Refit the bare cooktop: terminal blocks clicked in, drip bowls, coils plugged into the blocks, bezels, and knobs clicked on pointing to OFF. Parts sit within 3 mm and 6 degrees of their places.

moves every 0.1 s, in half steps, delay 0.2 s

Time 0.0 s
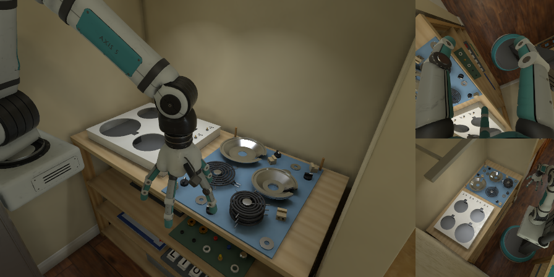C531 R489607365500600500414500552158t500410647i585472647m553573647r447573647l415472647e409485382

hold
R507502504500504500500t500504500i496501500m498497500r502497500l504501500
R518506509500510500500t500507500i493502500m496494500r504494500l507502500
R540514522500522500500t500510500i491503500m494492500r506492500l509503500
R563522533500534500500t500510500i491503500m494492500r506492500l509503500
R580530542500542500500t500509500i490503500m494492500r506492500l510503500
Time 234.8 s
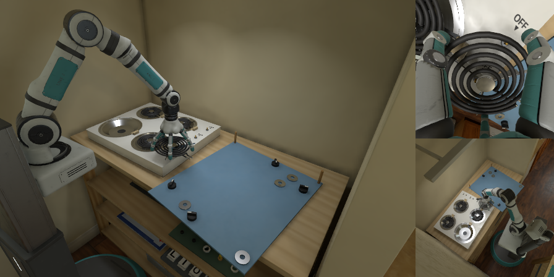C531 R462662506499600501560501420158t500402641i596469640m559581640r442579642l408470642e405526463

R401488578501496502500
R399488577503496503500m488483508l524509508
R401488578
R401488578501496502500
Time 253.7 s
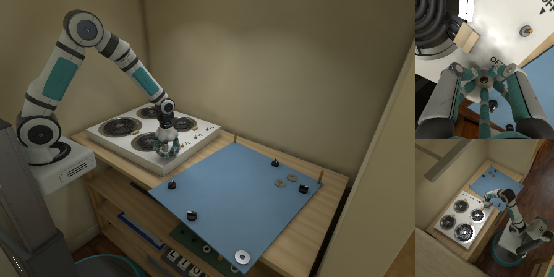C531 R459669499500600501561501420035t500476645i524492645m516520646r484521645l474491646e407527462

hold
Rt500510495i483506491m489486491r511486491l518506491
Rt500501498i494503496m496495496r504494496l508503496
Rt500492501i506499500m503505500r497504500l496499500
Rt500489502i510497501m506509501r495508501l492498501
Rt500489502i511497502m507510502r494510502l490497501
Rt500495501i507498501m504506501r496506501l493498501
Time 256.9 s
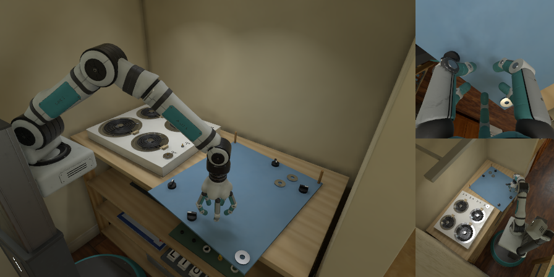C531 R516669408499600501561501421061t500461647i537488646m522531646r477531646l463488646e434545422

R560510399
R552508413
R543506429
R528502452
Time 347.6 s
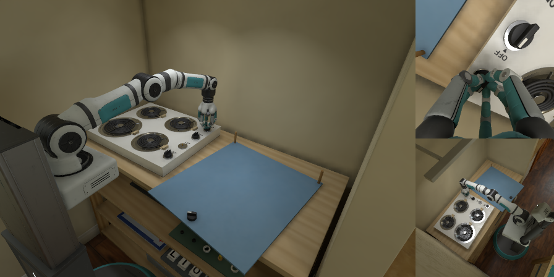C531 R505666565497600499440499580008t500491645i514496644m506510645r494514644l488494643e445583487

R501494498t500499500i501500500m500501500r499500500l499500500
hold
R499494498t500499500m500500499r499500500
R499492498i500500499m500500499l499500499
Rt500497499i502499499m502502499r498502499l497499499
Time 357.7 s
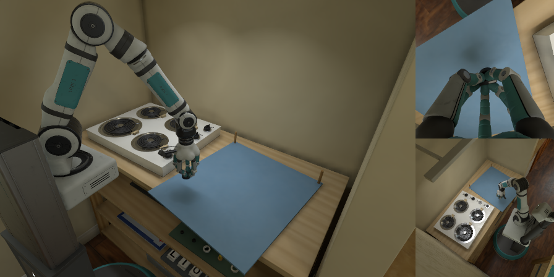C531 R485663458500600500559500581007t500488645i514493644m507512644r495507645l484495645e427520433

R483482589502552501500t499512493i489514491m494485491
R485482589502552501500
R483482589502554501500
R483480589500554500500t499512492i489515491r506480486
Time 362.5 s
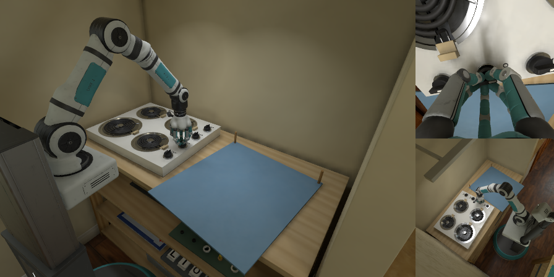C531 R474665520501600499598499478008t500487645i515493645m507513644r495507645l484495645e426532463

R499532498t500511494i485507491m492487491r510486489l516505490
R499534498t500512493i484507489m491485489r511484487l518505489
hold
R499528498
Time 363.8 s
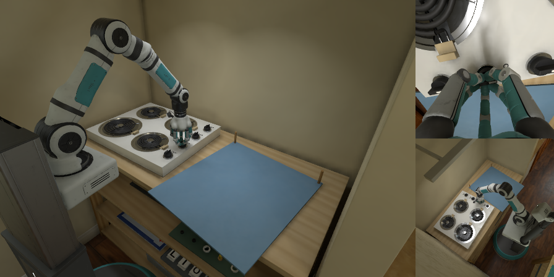C531 R474666520501600499598499478008t500488644i513493644m506513644r495508645l484495645e427532464

R499494498r499500500
R499494498t500499499i501500499m500500499r500500499l500500499
R501494498m501500499r500500499l499499499
Rt500496500i504499500m503502499r498503499l496499500
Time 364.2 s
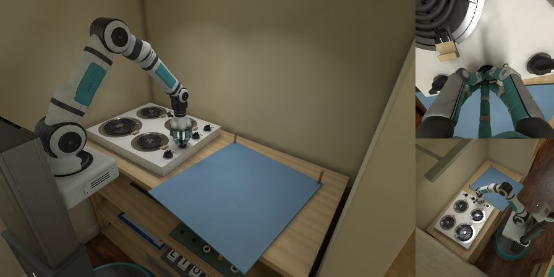C531 R474665520501600499598499478012t500486645i515492644m507515645r494510646l482495645e426532463

Rt500490501i510498501m508507501r492510500l492497501
Rt500486502i514498502m512511502r489515501l488496502
Rt500489502m508508503r491512502l491496502
Ri506500502m504504501l495498501
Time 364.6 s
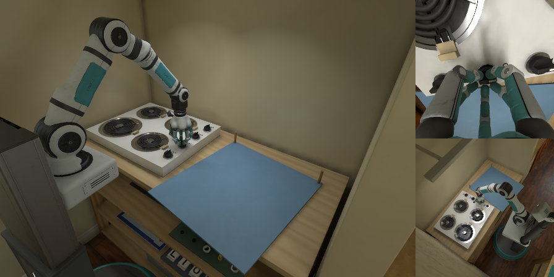C531 R474665520501600499598499478025t500479645i521491644m512519644r490515645l477493645e426532463

Rt500497501m500500501r498502501l499499501
R499490496l501500500
R499472496i499500500
R504462480
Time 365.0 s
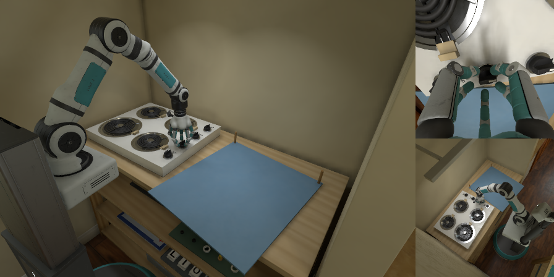C531 R474665520501600499598499478044t500471647i529490646m518525646r483524647l471490647e426532463

R509464453500502500500
R517476420500504500500
R525492391499506502500
R528506375499506502500
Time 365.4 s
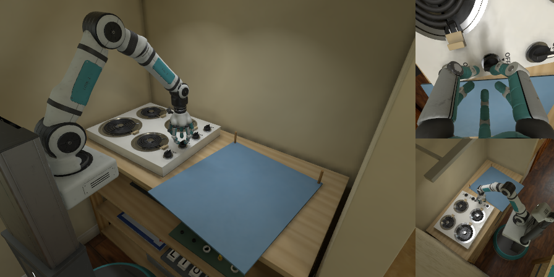C531 R475658513502600499597498477044t500470647i529490646m517524647r483524647l471491646e424528458

R529514371500506500500
R529516371500506500500
R527518370500506500500
R526518372500506500500
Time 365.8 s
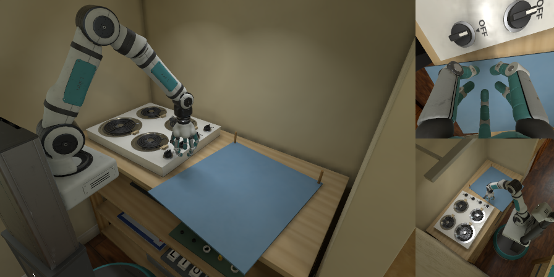C531 R481659487501600500596499473044t500470647i528490646m517524647r483524647l471491646e425523446

R526518372498506499500
R529518371498506499500
R527520370498506499500
R527520370498506499500
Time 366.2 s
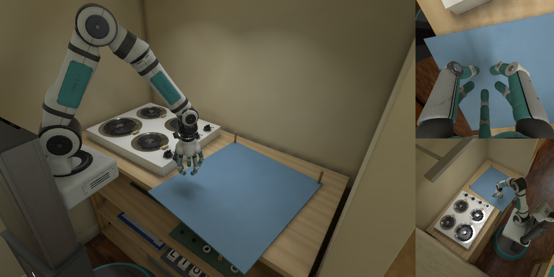C531 R487664459500600500595500469044t500470647i528490646m517524647r483524647l471491646e428521436

R526518372498506499500
R528518373498506499500
R529518371498506499500
R529518371498506499500
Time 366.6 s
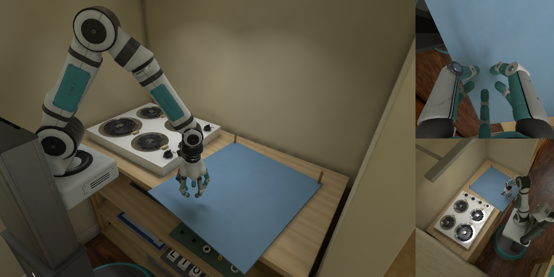C531 R493668431500600500593500464044t500470647i528490646m517524647r483524647l471491646e433522425

R529520371498506499500
R526520372498506499500
R528518375498506499500
R524516386498506499500
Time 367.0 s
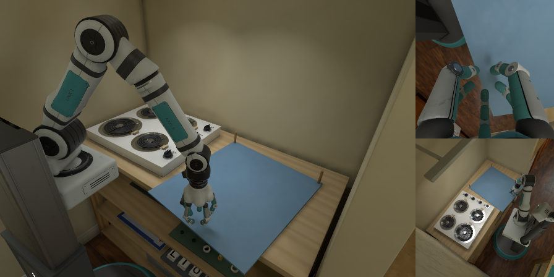C531 R499672403500600500592500460044t500470647i528490646m517524647r483524647l471491646e439526413

R522514402
R517510428498502499500
R509506453
R505502476498502499500
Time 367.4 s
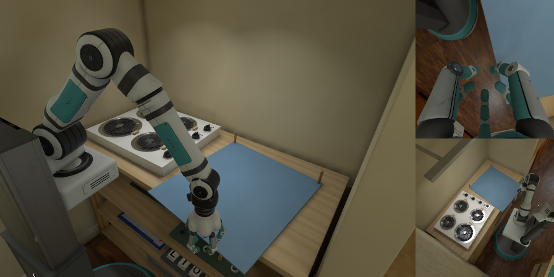C531 R504676379500600500590500457044t500470647i528490646m517524647r483524647l471491646e444532401

R502500492
hold
R499498502500500500500
hold
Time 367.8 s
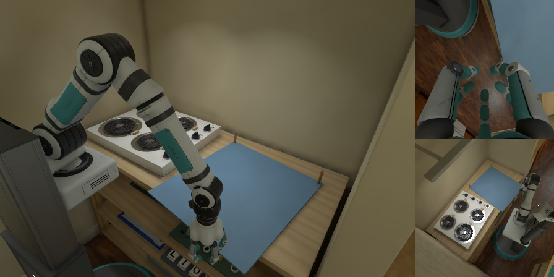C531 R505677374500600500590500456044t500470647i528490646m517524647r483524647l471491646e446534397

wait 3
R497498503
hold
hold
R499498502
hold
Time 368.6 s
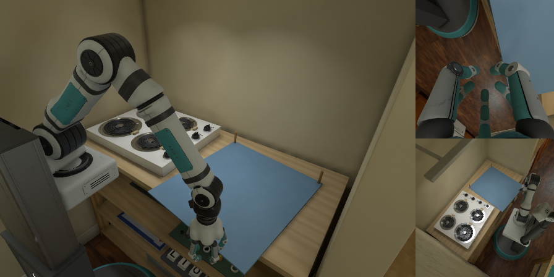C531 R505677375500600500590500456044t500470647i528490646m517524647r483524647l471491646e446534397

R498500501
R498508501
R498518501
R499530502
R501538504
R515530513
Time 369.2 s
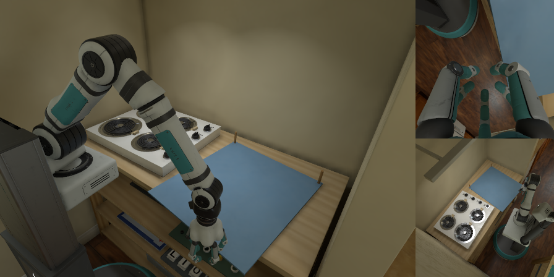C531 R505679375500600500590500456044t500470647i528490646m517524647r483524647l471491646e447535397

R527516522
R533506528
R535500531m501500500
R541498533i505502502
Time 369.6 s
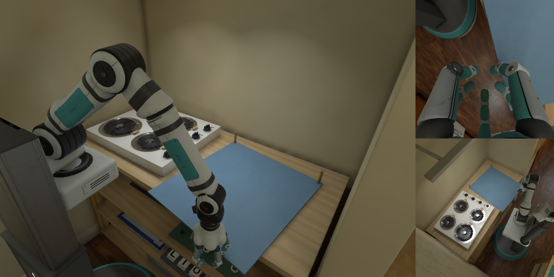C531 R508685377500600500590500456043t500470647i528490646m517524647r483524647l471491646e452540397

R542498535500500500500i507502503m507502502
R542498535i509502503m508503502
R540498534i511503503m509503502
R537498531i511503503m509503502
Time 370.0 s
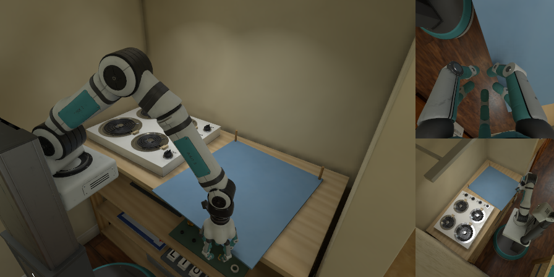C531 R516685383499600500590501456041t500470647i522489645m512523645r483524647l471491646e456543400

R535498531i512502503m509503503
R526500524i512502503m509503503
R518500518i513501503
Ri513501503
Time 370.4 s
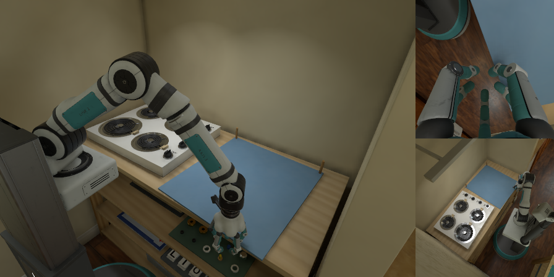C531 R524685389499600500590501456043t500470647i524491645m516524646r483524647l471491646e459546404

Ri513501503m508503502
Ri513501503
R501500504
Rm504503501
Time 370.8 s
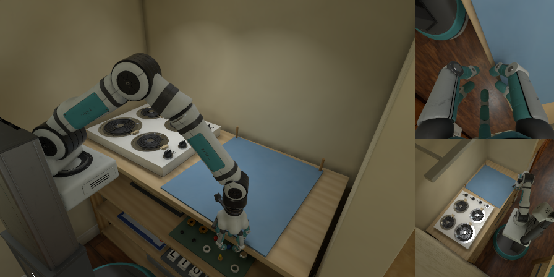C531 R526685391499600500590500456044t500470647i527491646m519524647r483524647l471491646e460547405

Ri510499503m502502501
hold
Ri509498503m500501500
Ri508498503m498500500
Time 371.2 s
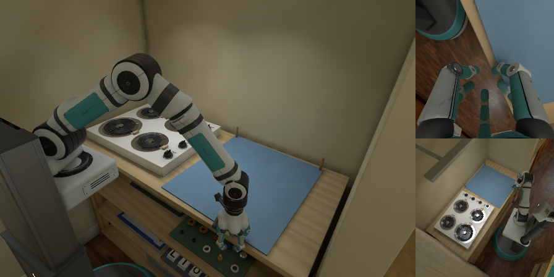C531 R526685391500600500590500456046t500470647i530493647m522526648r483524647l471491646e460547405

Ri507497502m496499499
Ri506497502m496498499
Ri505497502m497498499
Ri504497501
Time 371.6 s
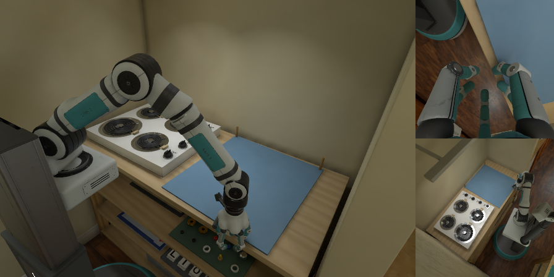C531 R527685391500600500590500456046t500470647i532493648m521526648r483524647l471491646e460547405

hold
Ri502498501
R492492498t500497500i505497500m501502500r498503500l497499500
R483480493t500493500i508496500m503505500r496506500l494498500
R471456492t500490500i507497499m505508500r494508500l491497500
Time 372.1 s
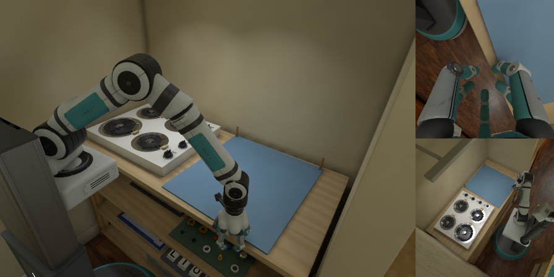C531 R526685391499600500590501456044t500470647i533490648m518524647r483524647l471491646e460547405

R453430497t500489500i506498499m507509500r493509500l489497500
R437412503t500489500i506498499m507510500r493509500l488496500
R421410508t500489500i508498499m507510500r493510500l488496500
R418420510t500490500i509498499m506509500r494509500l490497500
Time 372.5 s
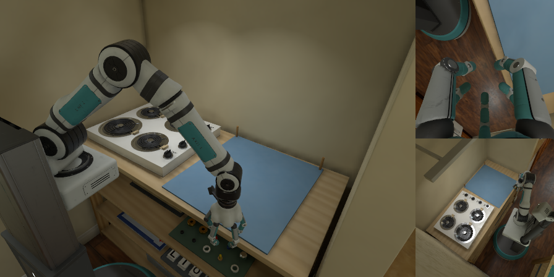C531 R519674390500600500590500456066t500458647i541486647m524533647r476533647l462488646e453539405

R427436508r496506500
R444452505
R463468504
R480484503
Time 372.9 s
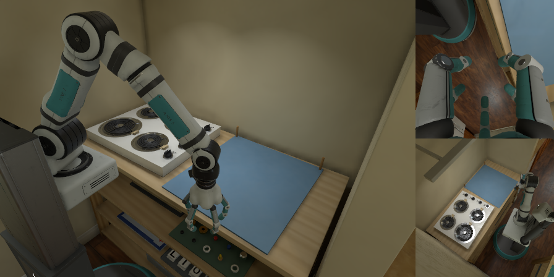C531 R503658392500600500590500456088t500447647i550484646m530542647r470542647l451484646e435524408

R491494502
R498498499500500500500
hold
hold
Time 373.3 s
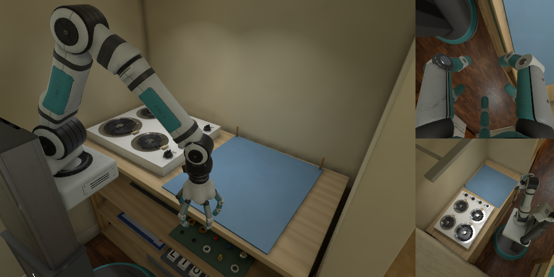C531 R499655392500600500590500456089t500447647i551484646m531543647r469543647l450484646e429521409

hold
hold
hold
hold
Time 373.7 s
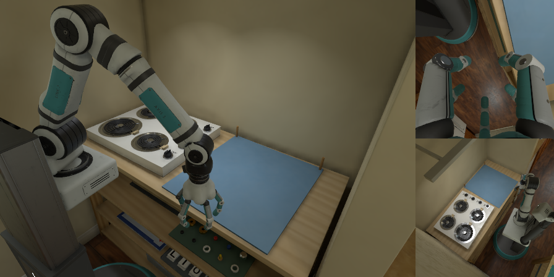C531 R499655392500600500590500456089t500447647i551484646m531543647r469543647l450484646e429521409

hold
hold
hold
hold
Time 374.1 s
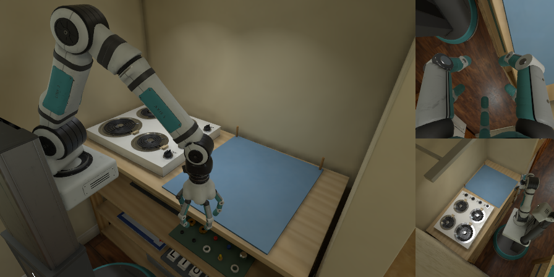C531 R499655392500600500590500456089t500447647i551484646m531543647r469543647l450484646e429521409

done
